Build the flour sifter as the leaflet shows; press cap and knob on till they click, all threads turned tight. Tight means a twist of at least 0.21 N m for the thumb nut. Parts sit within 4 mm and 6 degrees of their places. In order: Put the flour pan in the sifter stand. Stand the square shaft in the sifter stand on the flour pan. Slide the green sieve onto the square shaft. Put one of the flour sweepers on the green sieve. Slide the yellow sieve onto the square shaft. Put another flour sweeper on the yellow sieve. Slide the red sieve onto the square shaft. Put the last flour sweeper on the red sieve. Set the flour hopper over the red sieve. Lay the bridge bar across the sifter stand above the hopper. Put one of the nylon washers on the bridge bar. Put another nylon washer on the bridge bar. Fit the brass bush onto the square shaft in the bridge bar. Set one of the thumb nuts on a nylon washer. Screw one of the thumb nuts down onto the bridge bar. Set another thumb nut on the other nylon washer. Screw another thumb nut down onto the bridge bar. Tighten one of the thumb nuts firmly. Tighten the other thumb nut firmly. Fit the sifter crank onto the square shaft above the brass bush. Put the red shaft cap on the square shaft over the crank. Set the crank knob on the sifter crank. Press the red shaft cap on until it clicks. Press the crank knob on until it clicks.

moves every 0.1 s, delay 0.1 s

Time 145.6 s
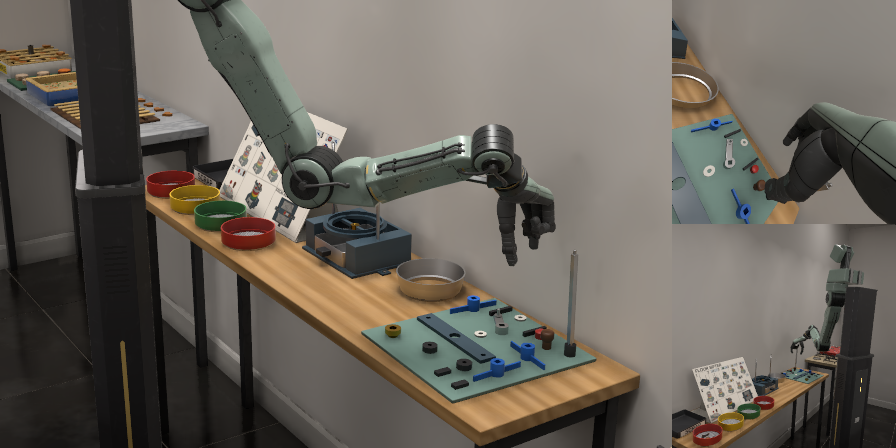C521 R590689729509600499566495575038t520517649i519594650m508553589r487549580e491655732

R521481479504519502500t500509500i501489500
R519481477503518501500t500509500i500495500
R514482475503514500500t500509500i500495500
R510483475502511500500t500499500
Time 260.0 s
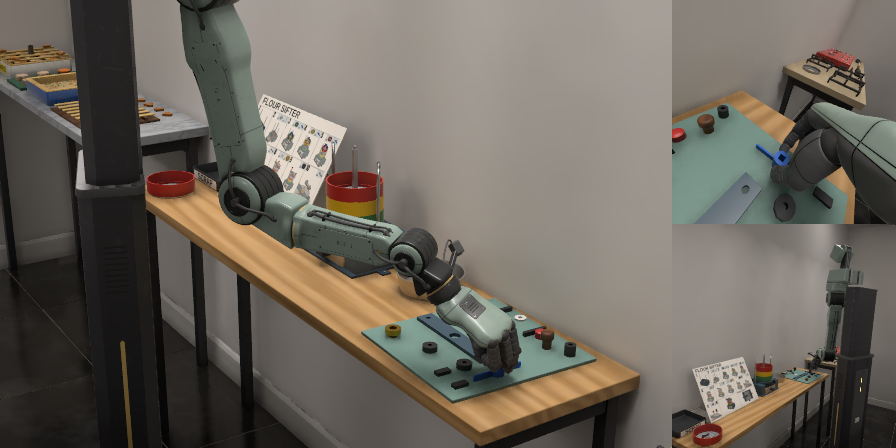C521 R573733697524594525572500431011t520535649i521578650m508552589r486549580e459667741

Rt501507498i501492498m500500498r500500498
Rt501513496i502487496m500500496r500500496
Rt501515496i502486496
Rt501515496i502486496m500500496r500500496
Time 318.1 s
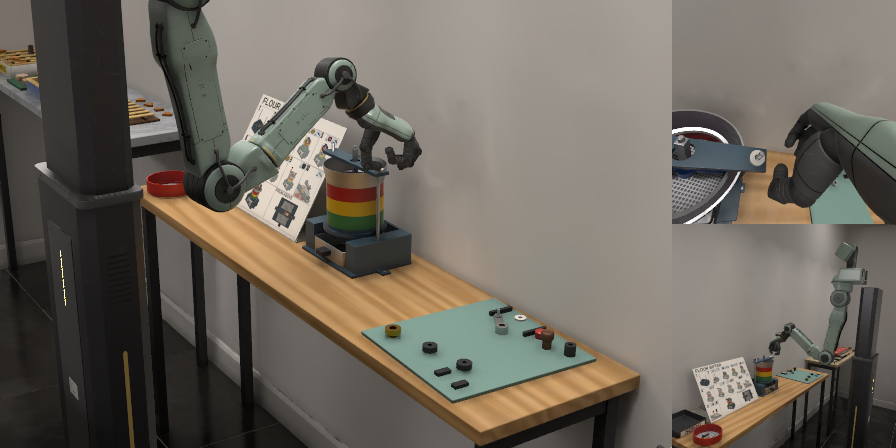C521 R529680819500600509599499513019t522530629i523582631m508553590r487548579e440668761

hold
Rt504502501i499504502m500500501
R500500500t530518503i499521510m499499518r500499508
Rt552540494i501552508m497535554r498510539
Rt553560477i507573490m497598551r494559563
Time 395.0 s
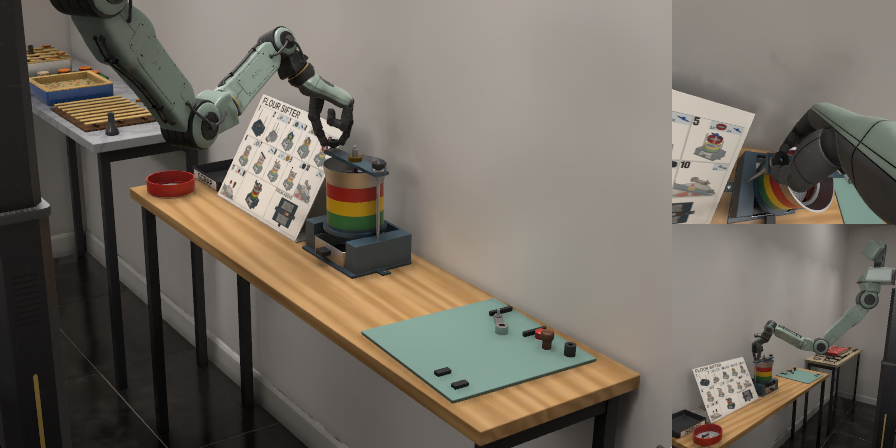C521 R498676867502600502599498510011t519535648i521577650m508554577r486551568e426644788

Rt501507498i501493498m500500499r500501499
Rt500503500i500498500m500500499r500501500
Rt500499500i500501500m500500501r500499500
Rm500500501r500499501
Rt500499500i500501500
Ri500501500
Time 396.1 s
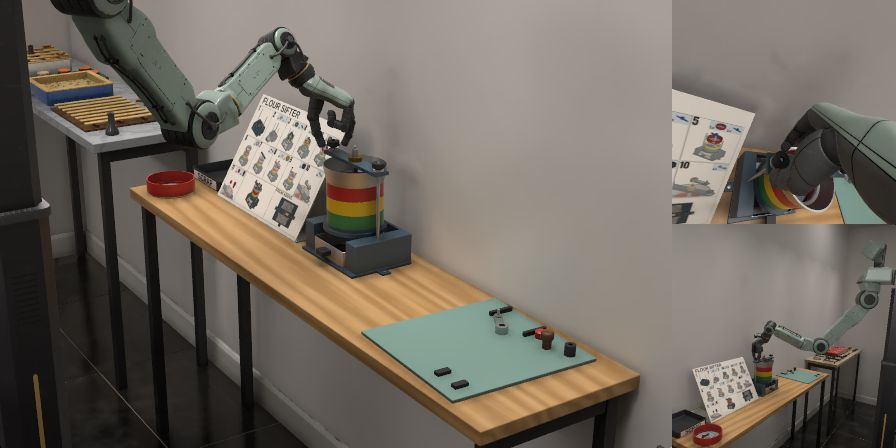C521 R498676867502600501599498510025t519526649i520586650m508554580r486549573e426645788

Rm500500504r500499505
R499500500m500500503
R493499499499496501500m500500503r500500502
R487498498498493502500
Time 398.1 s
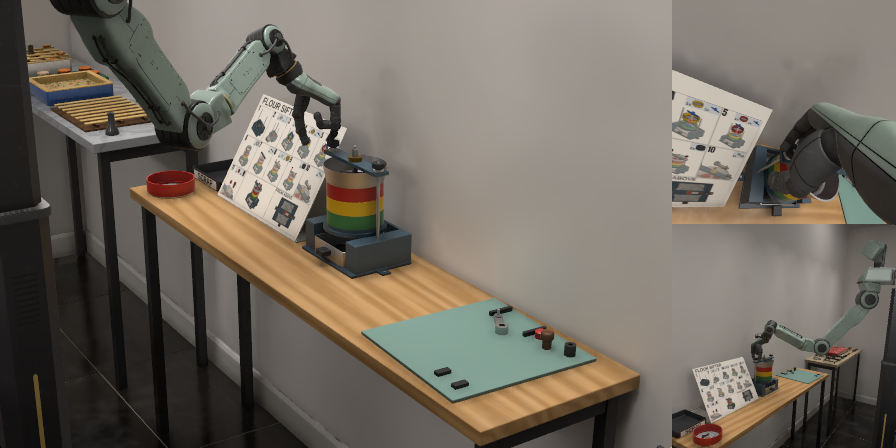C521 R491676871500600500598500518025t520524649i521584650m508552589r486548580e424645788

R507501479i497507500
R501501476
R491500483i498496499
R486500490i499494499
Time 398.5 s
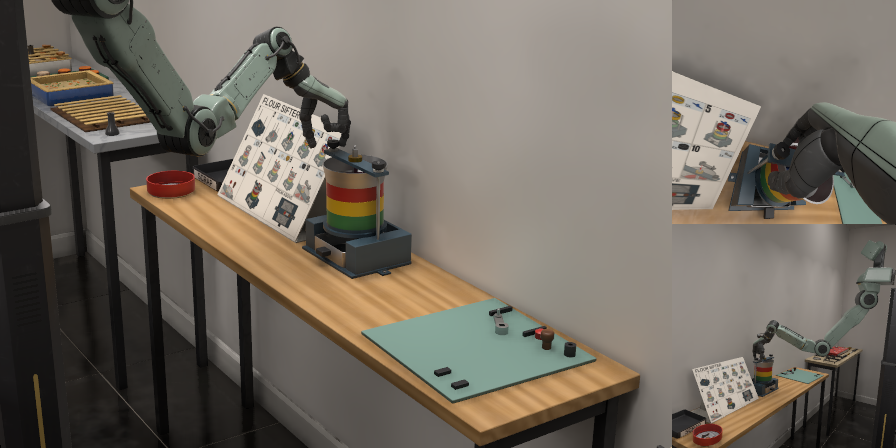C521 R494676863500600500598500518030t520524649i518595650m508552589r486548580e424649783

R484501498i500493499
R483501504i500491500
R484500510i501489500
R487500515i501489499
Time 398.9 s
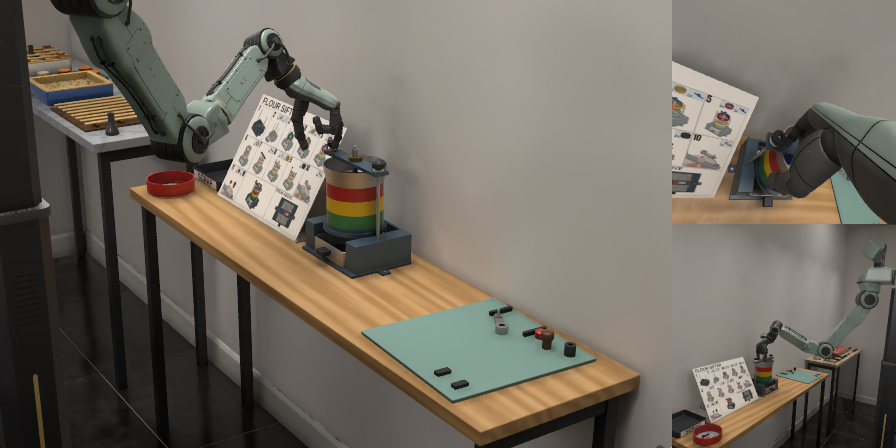C521 R488676861500600500599500516030t520524649i518593650m508552589r486548580e421650782

R491501522i501489499
R499501523
R508501514i500501500
R514499506i500504500
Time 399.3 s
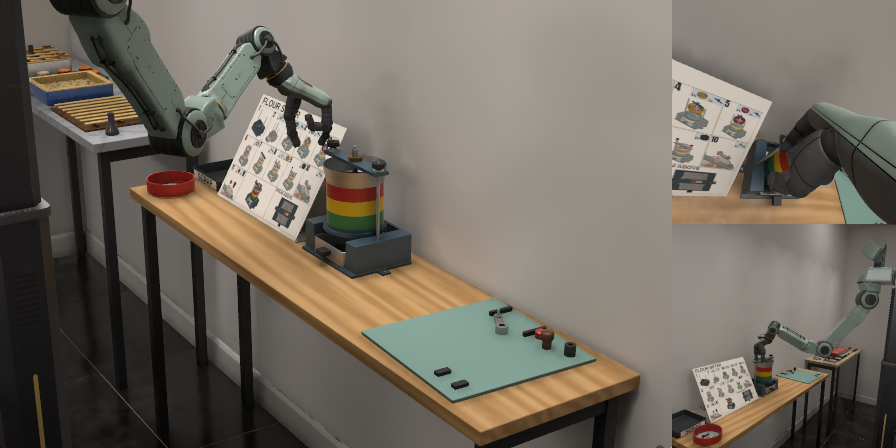C521 R486676870500600499599500517025t520524649i520583649m508552589r486548580e421647787

R515499500
R515499496i499505501
R515500491i498507501
R512500486i497508501
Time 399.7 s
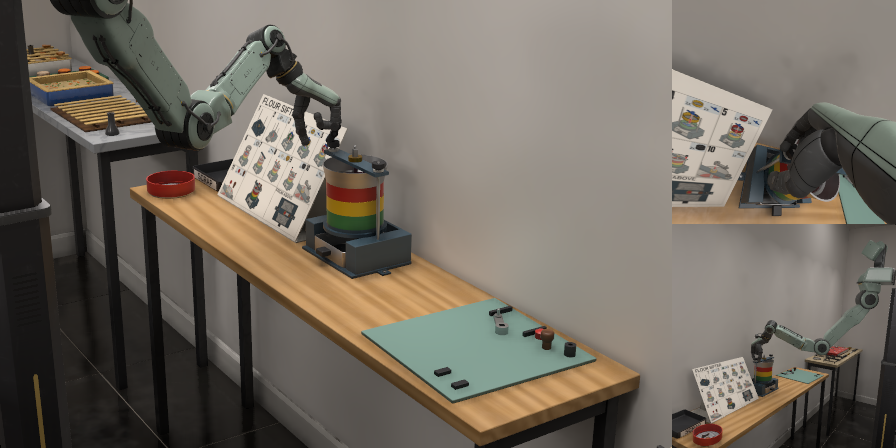C521 R491676871499600500598500518024t520524649i521582649m508552589r486548580e424645788

R508501479i497508501
R501501475i496504500
R492500481i498497500
R485500490i499495500
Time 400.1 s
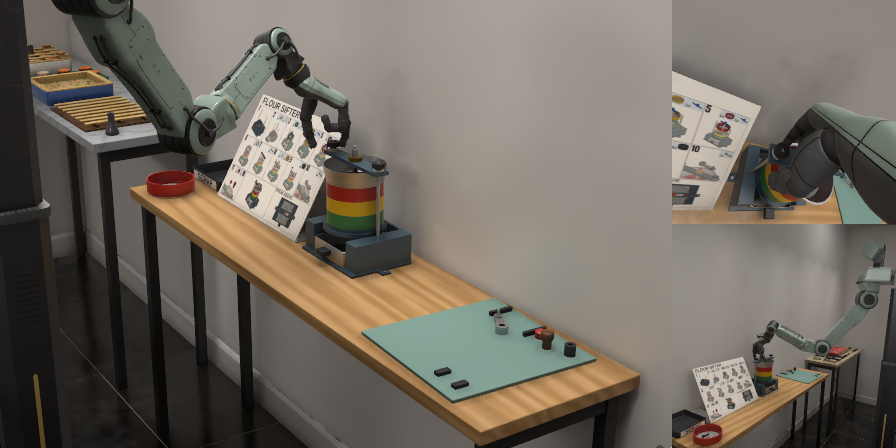C521 R494676863500600500598500518030t520524649i518594650m508552589r486548580e424649783

R483501499i500495500
R483501504i500492499
R485500510i501490499
R487501517i501488498
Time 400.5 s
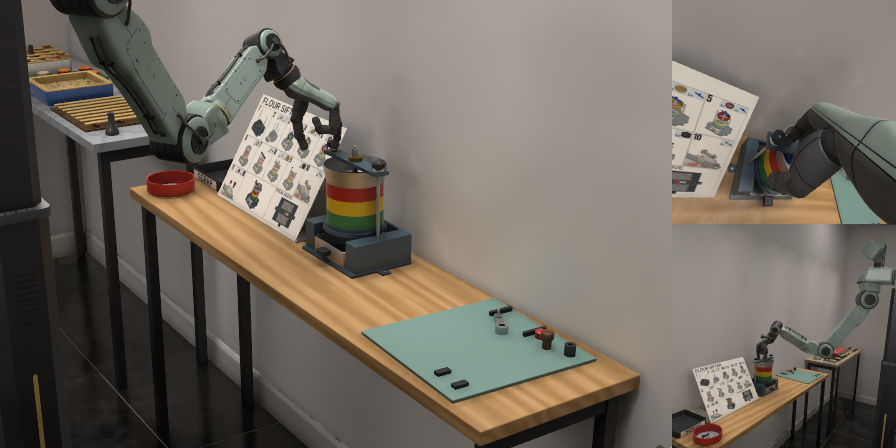C521 R488676861500600500599500516030t520524649i518594651m508552589r486548580e420650782

R492501522i501491499
R500502520
R509501513i500502500
R514499507i500504501
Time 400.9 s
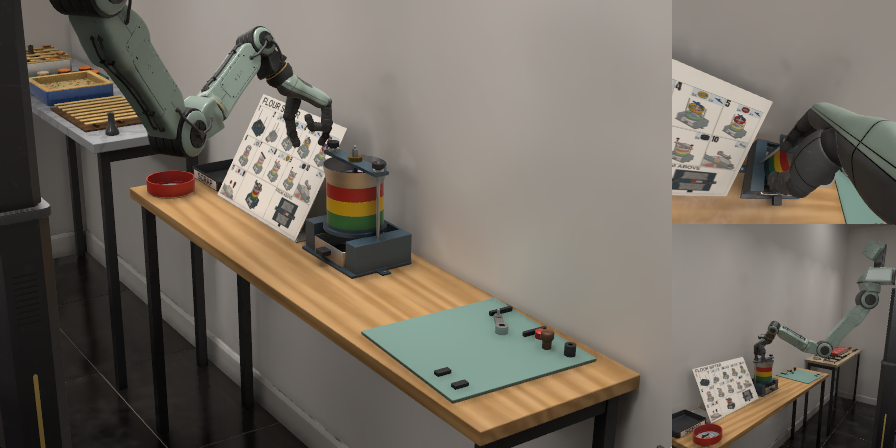C521 R485677869500600499599500517025t520524649i520583649m508552589r486548580e421647787

R515499501
R515499497i499504501
R515500491i498506500
R512500485i498507500
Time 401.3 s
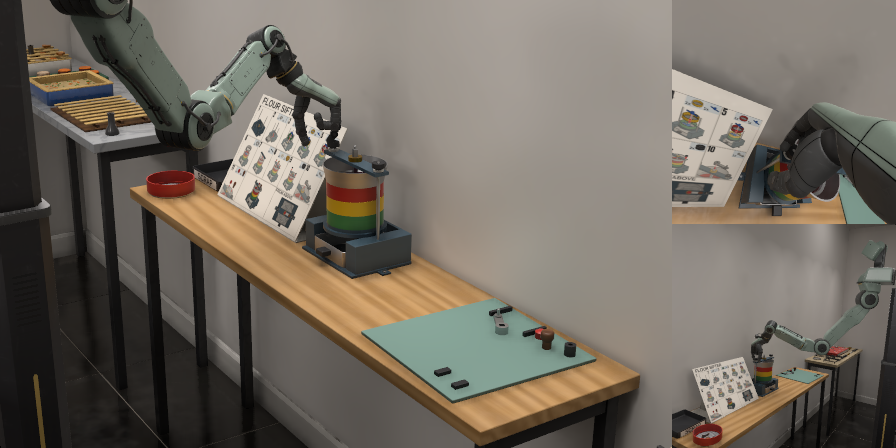C521 R491676871499600500598501518024t520524649i521583650m508552589r486548580e424645788

R508500479i497508500
R502500475i496505500
R492500480i497497500
R485500489i499495500
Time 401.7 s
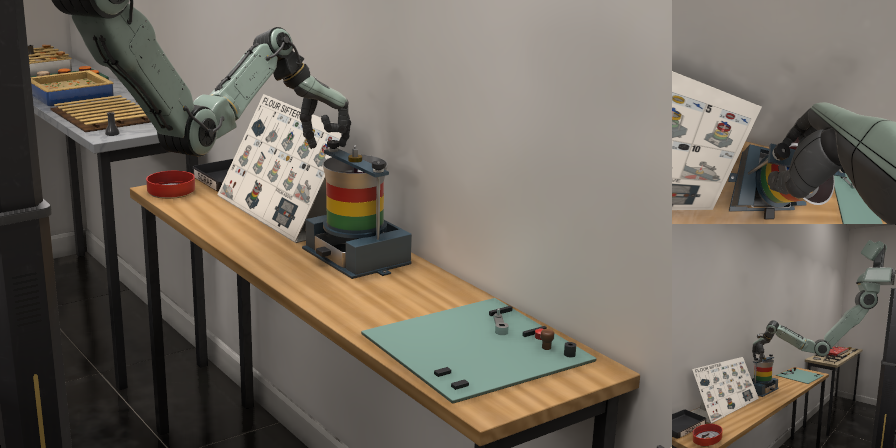C521 R494676863500600500598500518030t520525649i518594650m508552589r486548580e424649783

R483501499i499495500
R483502505i500493499
R485501511i500491499
R487501517i501489499
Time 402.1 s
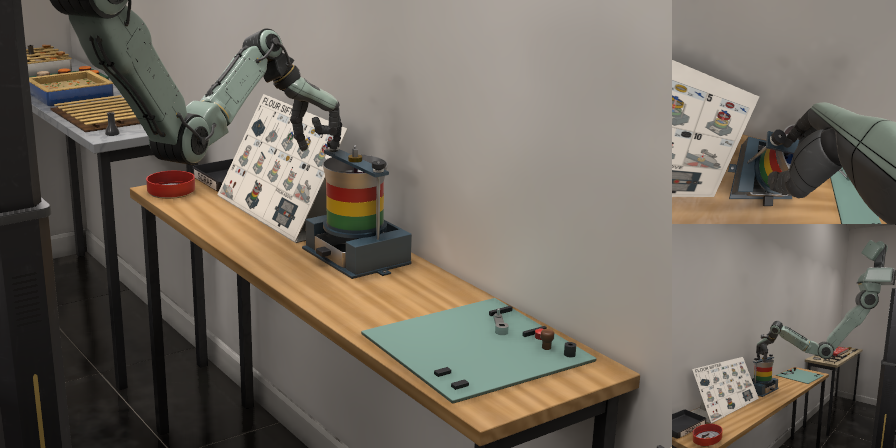C521 R488676861500600500599500516030t520524649i518594650m508552589r486548580e420650782

R492501522i500492499
R501502520i499498500
R510501513i500502500
R514498506i500503501
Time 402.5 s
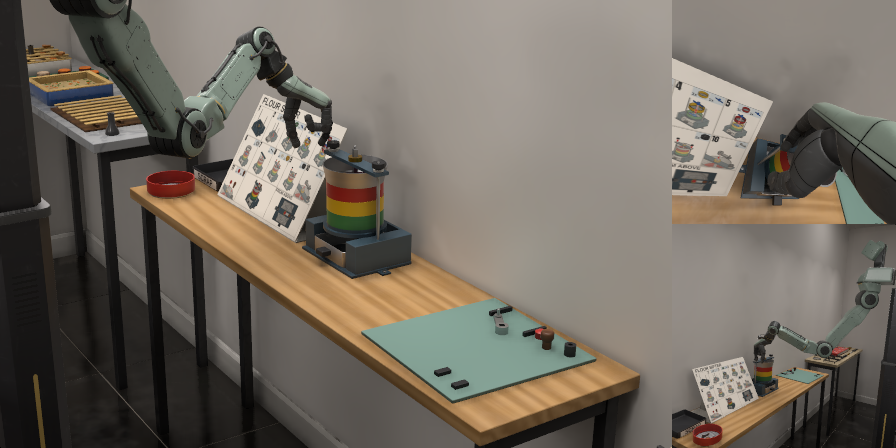C521 R486677870500600499599500517025t520524649i520584649m508552589r486548580e421647787

R515498500i500503500
R515499497i499505501
R515500492i498507501
R513501486i498508501
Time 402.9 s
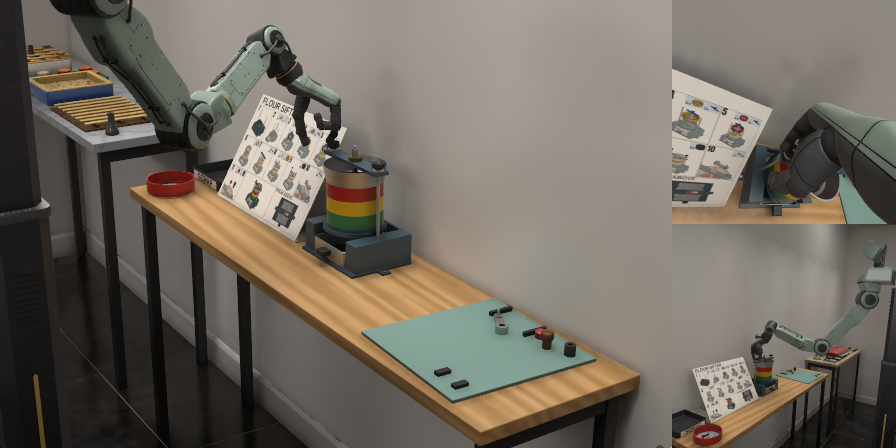C521 R491676871499600500598501518024t520524649i521582649m508552589r486548580e424645788

R509501485i497508501
Ri496505500
Ri497499499
R497500500i499497499
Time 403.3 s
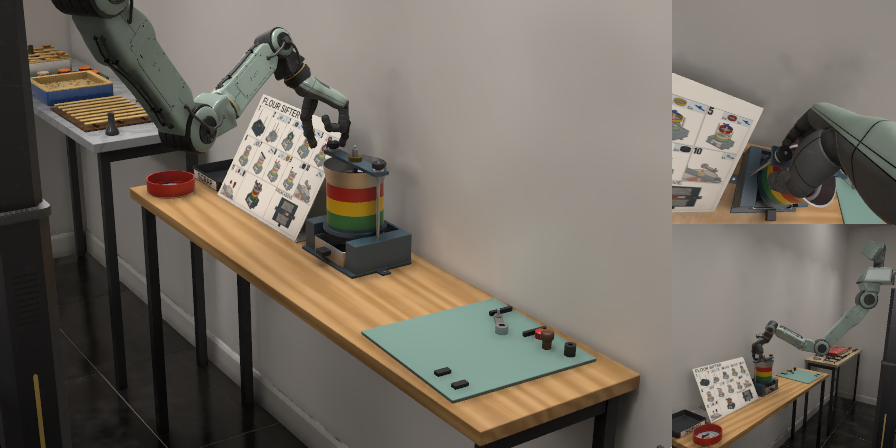C521 R495676866500600500598500518030t520524649i519594651m508552589r486548580e425646786

Ri499495499
R499500501i500493499
R499499500i500492499
R498499500i500491499
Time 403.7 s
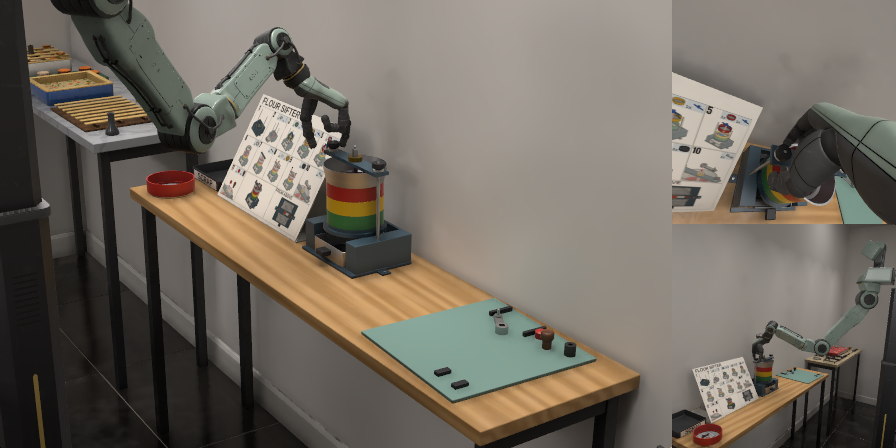C521 R495677867500600500599500517030t520524649i518594650m508552589r486548580e425646786

Ri500491499
R498500500i501489499
Ri501488499
Ri501488499
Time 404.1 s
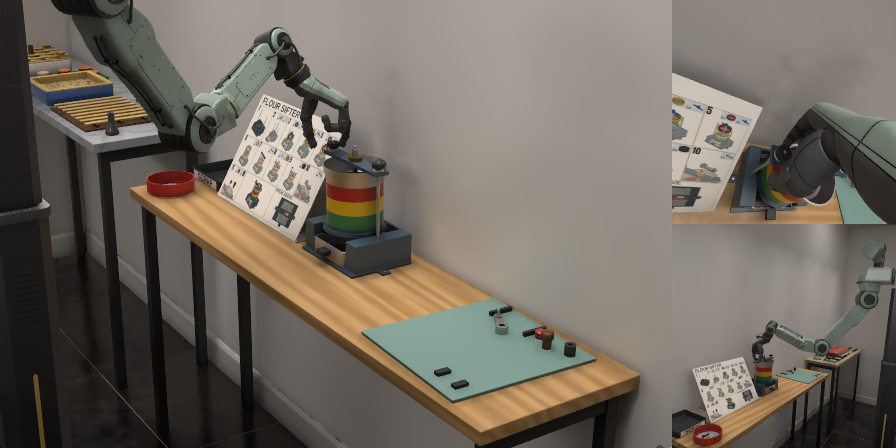C521 R495677867500600500599500517030t520524649i519593650m508552589r486548580e425646786

R497499499i501487499
R496499494i501487499
R494500488i501486499
R489500486i502485498
